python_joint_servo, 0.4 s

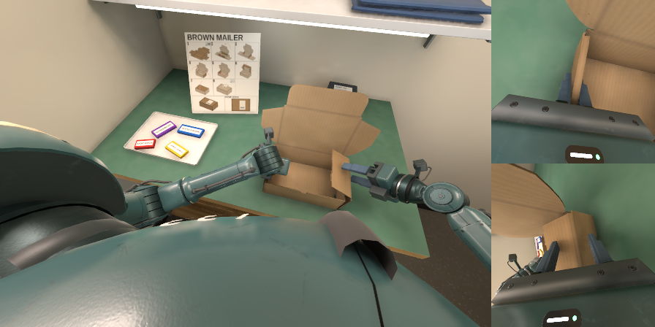R joints 31 43 -48 93 86 -38 22, 521 -123 81, 42 72 -55, 11 -64 -76, 56. L joints 22 19 -47 102 1 -84 56, 488 116 27, 55 9 -83, 15 -99 -1, 9. Torso joints 448. Base. Head 24 53. Camera 95 30 567, 55 24 -80, 41 -91 0
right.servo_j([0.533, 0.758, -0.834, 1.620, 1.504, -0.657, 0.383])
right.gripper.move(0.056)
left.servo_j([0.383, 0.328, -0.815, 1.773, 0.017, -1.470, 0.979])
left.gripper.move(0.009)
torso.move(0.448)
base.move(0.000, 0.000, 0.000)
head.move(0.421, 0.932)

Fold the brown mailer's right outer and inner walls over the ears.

right.servo_j([0.600, 0.718, -0.935, 1.726, 1.011, -0.745, 0.759])
right.gripper.move(0.049)
left.servo_j([0.380, 0.323, -0.825, 1.759, 0.004, -1.455, 0.986])
left.gripper.move(0.005)
